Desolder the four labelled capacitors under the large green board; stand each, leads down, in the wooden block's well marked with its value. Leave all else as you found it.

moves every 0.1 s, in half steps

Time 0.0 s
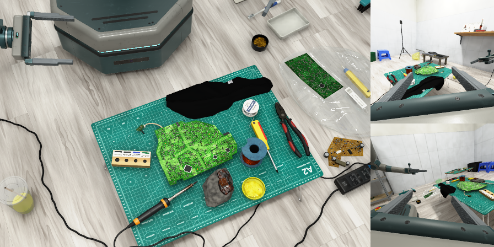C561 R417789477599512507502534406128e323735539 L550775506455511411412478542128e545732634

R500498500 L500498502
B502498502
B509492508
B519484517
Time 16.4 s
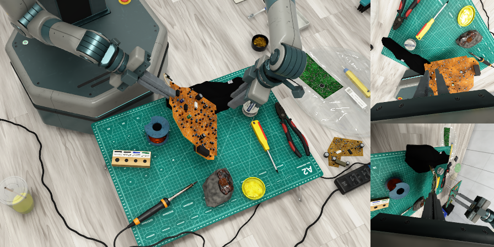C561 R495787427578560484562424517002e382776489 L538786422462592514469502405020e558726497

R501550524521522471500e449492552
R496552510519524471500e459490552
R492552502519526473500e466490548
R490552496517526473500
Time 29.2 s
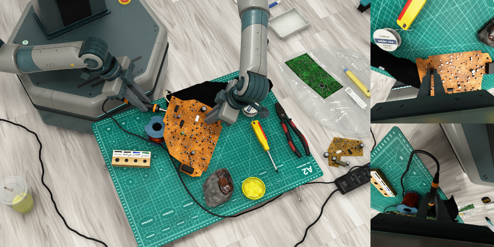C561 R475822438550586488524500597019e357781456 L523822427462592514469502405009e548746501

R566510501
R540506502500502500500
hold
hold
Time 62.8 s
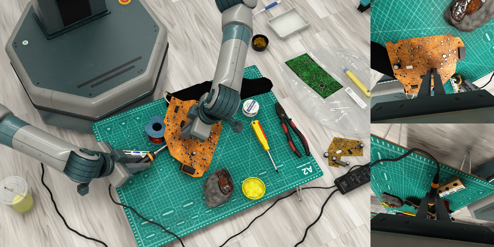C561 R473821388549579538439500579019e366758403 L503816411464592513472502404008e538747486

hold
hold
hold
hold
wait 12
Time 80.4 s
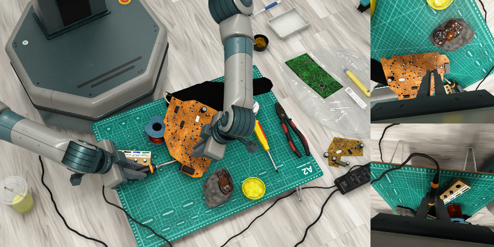C561 R471824382551583520464500593019e362761407 L512816396464593512473502404011e533739472

R390486455500500498500 L412430494497490482500
R409478438500494496500 L366436495495486476500
R448472423500488496500 L342442496495482472500
R508464410502482496500 L332454496493480472500
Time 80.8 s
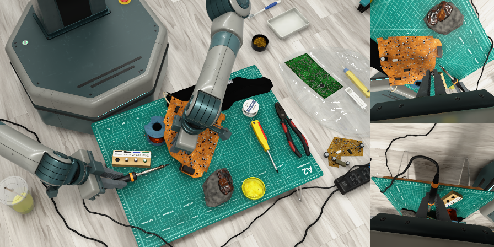C561 R458821372552582522461500592019e352757404 L493806395476597507481503402011e532741472

R555460403502476496500 L328472494493480472500
R589456400502474496500 L326496494493482472500
R603458403500472496500 L326518494493482472500
R606480425500476494500 L334538494495484474500
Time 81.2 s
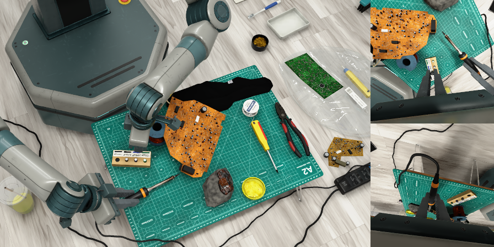C561 R470816357551581531448499586019e370750394 L468806393490599503491502400011e518745466

R602508453502482494500 L348552493493484476500
R583542486502488494500 L388564495
R560562505502494494500 L432570499496492490500
R533564512 L470554501
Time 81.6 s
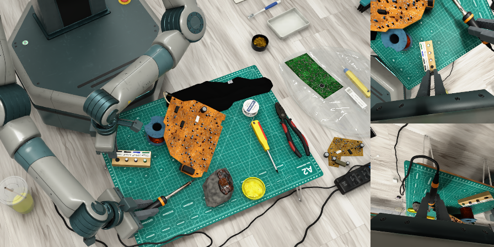C561 R483822354551578536442500582019e394744391 L451816393500600501497501400011e501749461

R518552509 L488534501
R506532504 L496514500498500500500
L500502500
hold
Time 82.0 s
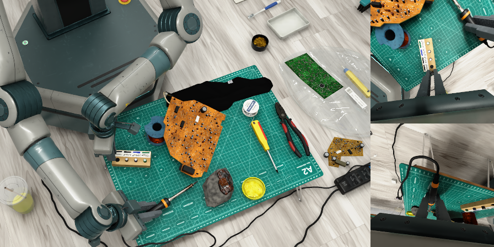C561 R484827354552578536443500582019e400743392 L450819393500600500497500400011e499750462

hold
hold
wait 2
L512510501
L522522501
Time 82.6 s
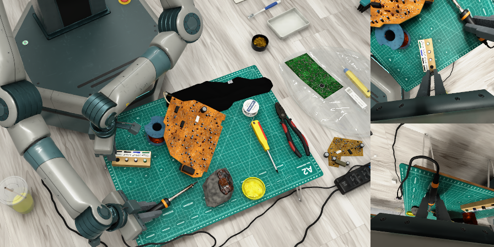C561 R484827354552578536443500582019e400743392 L451819392500600500497500400011e499750462

L524528501
L518526501
L508522500
L504518500
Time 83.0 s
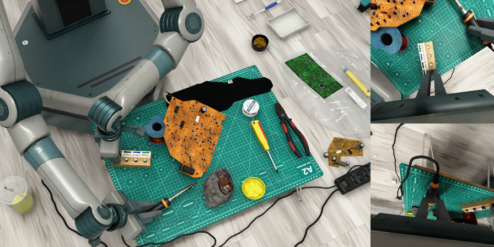C561 R484827354552578536443500582019e400743392 L453823392500600500497500400011e500751463

hold
L500506502
hold
hold
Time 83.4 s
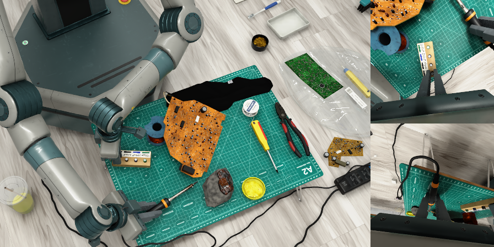C561 R484827354552578536443500582019e400743392 L453825392500600500497500400011e500751463

hold
R500500504500500500521 L500498500500500500511
hold
hold
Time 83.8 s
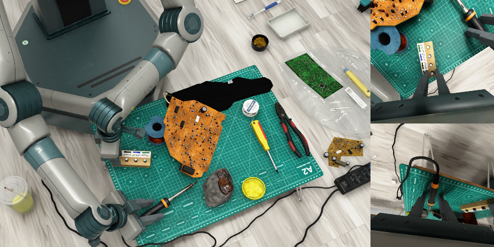C561 R484828354552578536443500582040e400743392 L453825392500600500497500400022e500751463

hold
R498494502 L500494502
R486476493 L502472502
R471454485500502500500 L508444504498502498500
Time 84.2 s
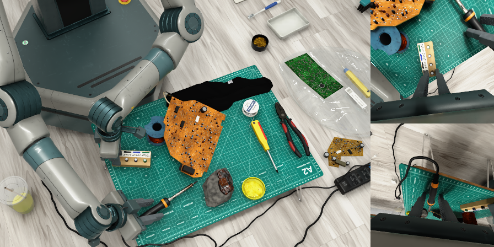C561 R483826354552578536443500582040e400743392 L453823392500600500497500400022e500751463

R455428488504510502500 L535422512496510496500
R446412503508520502500 L567412523494520492500
R448414534516536505500e357534509 L597418531495530488500
R455426566524548507500e351542527 L610428537493534486500
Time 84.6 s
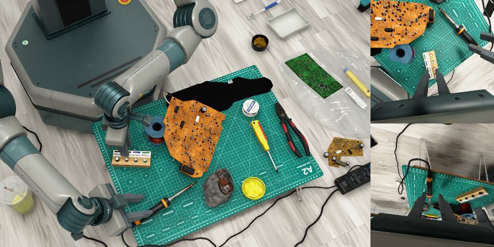C561 R476815354554578533453496588040e384746391 L463811395504600497487497401022e510748464

R461436596530560509500e354548543 L620436542493538484500
R464438618536570510500 L634438547491540482500
R464436632540578510500 L646436549491544480500
R461434638542582510500 L654434550491546480500
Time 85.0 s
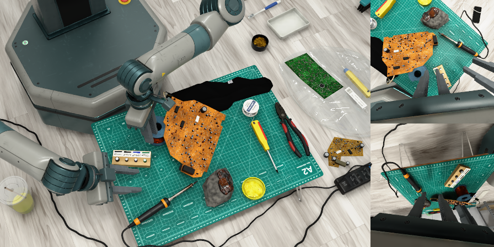C561 R470806371560576525487478597040e361754399 L483802402512599490466494406022e528743471

R465438640544584510500 L658438552491548480500
R471446639546584506500 L658442554491550480500
R483456635548582498497e433558611 L660446554489550479500
R496470630550580492500e452568632 L660450554489550477500
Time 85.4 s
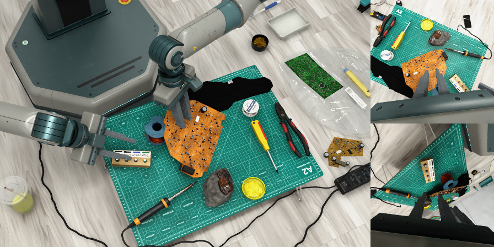C561 R466798391566574514529458586037e345760412 L507793409519596480442494418022e548734483

R510482623553578485497 L660454554489550477500
R522494615553578479500 L656458552489548479500
R531504610553576473497 L642464549491544482500
R539514604554574467500 L620468540493538484500
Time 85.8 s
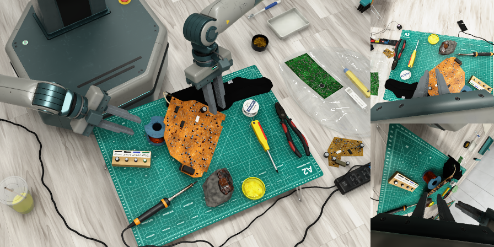C561 R469798409577563505552433554031e342772436 L529787417523593470424497435022e565723502

R541520598552572462497 L589474530495528488500
R544526592552572460500 L555484519496518492500
R544528588550572460496
R544530584548570462500
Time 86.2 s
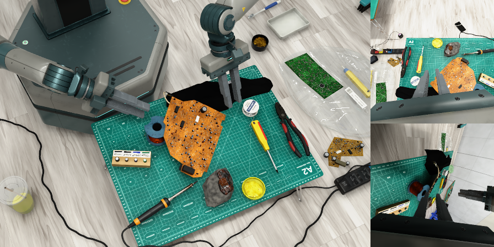C561 R476802423587547489549414513024e346780472 L538785420523591465418500443022e571718512

R547532572542562468500
R554538547529544477500
R553536523517528487500
R540526506
